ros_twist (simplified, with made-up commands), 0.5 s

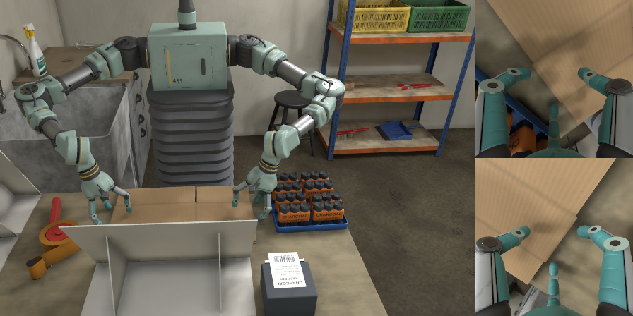R 501 -248 872, 0 27 -96, -1 -96 -27, 85, tips 0 -51 147, 44 25 146, -44 25 146. L 505 184 873, 0 -30 -95, -1 -95 30, 85, tips 0 51 147, 43 -25 147, -44 -25 147. Base. Camera 1528 53 1695, -85 7 -53, 8 100 0

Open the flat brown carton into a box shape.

right_twist: {linear: {x: -0.003, y: 0.019, z: -0.003}, angular: {x: 0.00, y: 0.00, z: 0.00}}
right_gripper: {position: 0.085}
right_thumb: {thumb_x: 0.000, thumb_y: 0.000, thumb_z: 0.000}
right_index: {index_x: 0.000, index_y: 0.000, index_z: 0.000}
right_middle: {middle_x: 0.000, middle_y: 0.002, middle_z: -0.001}
left_twist: {linear: {x: -0.002, y: -0.016, z: -0.001}, angular: {x: 0.00, y: 0.00, z: 0.00}}
left_gripper: {position: 0.087}
left_thumb: {thumb_x: 0.000, thumb_y: 0.000, thumb_z: 0.000}
left_index: {index_x: 0.000, index_y: 0.000, index_z: 0.000}
left_middle: {middle_x: 0.000, middle_y: 0.000, middle_z: 0.000}
cmd_vel: {linear: {x: 0.000, y: 0.000}, angular: {z: 0.000}}
